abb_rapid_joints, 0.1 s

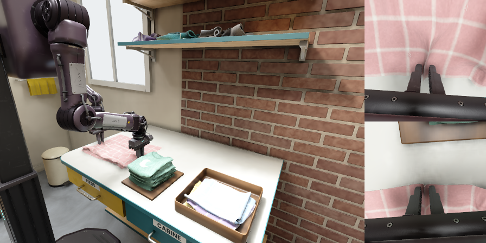R joints -10 6 -11 84 -12 -73 -67, 370 -173 13, 0 0 -100, -100 -1 0, 13. L joints 55 35 -111 82 -44 -23 43, 365 185 13, 1 0 -100, -100 0 -1, 12. Torso joints 941. Base. Camera -250 -861 530, 79 53 -32, 56 -83 1
T_ROB_R: MoveAbsJ [-9.9,5.5,-10.7,84.3,-12.2,-72.8,-67.3], vmax, fine, tool0;
T_ROB_R: g_MoveTo 13.0;
T_ROB_L: MoveAbsJ [54.8,35.3,-110.9,81.7,-43.9,-22.6,42.5], vmax, fine, tool0;
T_ROB_L: g_MoveTo 12.4;
Set_torso [941.4];
Set_base [0.0,0.0,0.0];

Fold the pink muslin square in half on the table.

T_ROB_R: MoveAbsJ [-9.7,5.6,-10.9,83.6,-12.1,-72.4,-67.3], vmax, fine, tool0;
T_ROB_R: g_MoveTo 12.8;
T_ROB_L: MoveAbsJ [54.5,35.1,-111.0,81.1,-43.4,-22.5,42.2], vmax, fine, tool0;
T_ROB_L: g_MoveTo 12.1;
Set_base [0.2,0.0,0.0];
